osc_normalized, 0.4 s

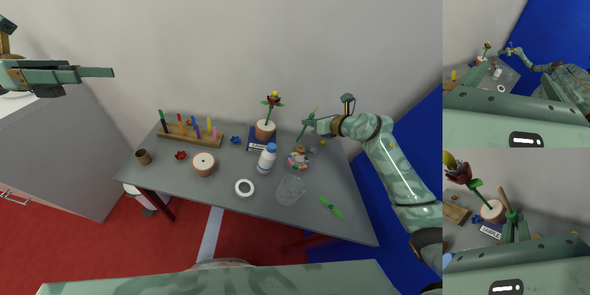R 578 -379 195, 81 23 -55, 26 -96 -1, 9. L 462 247 447, 5 -100 -7, -94 -7 33, 110. Base. Camera 131 -4 584, 65 -4 -76, -6 -100 0

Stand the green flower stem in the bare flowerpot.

[-0.018, 0.576, 0.096, -0.003, 0.004, 0.240, 0.85, 0.000, 0.000, 0.000, 0.000, 0.000, 0.000, -1.00, 0.000, 0.000, 0.000]
